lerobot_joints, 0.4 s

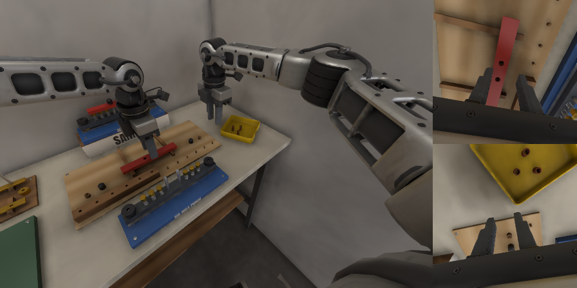R joints 92 26 -93 56 -87 90 -79, 585 -205 59, 0 0 -100, -94 -33 0, 30. L joints 104 8 -113 69 -69 76 -14, 512 20 52, 0 0 -100, -94 -33 0, 38. Torso joints 313. Base. Camera 118 -30 385, 70 -27 -67, -36 -93 0
{"right_j1.pos": 92.4, "right_j2.pos": 25.7, "right_j3.pos": -93.0, "right_j4.pos": 56.1, "right_j5.pos": -87.1, "right_j6.pos": 89.5, "right_j7.pos": -79.1, "right_grip.pos": 27, "left_j1.pos": 104.0, "left_j2.pos": 7.5, "left_j3.pos": -112.8, "left_j4.pos": 69.2, "left_j5.pos": -69.0, "left_j6.pos": 76.2, "left_j7.pos": -14.4, "left_grip.pos": 35, "t1.pos": 313.0, "forward.pos": 0.0, "left.pos": 0.0, "turn_left.pos": 0.0}

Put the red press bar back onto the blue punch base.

{"right_j1.pos": 92.4, "right_j2.pos": 25.6, "right_j3.pos": -93.0, "right_j4.pos": 56.1, "right_j5.pos": -87.1, "right_j6.pos": 89.5, "right_j7.pos": -79.1, "right_grip.pos": 27, "left_j1.pos": 103.2, "left_j2.pos": 7.8, "left_j3.pos": -113.1, "left_j4.pos": 67.8, "left_j5.pos": -69.4, "left_j6.pos": 75.9, "left_j7.pos": -15.9, "left_grip.pos": 35, "t1.pos": 313.0, "forward.pos": -0.2, "left.pos": 0.0, "turn_left.pos": 0.0}
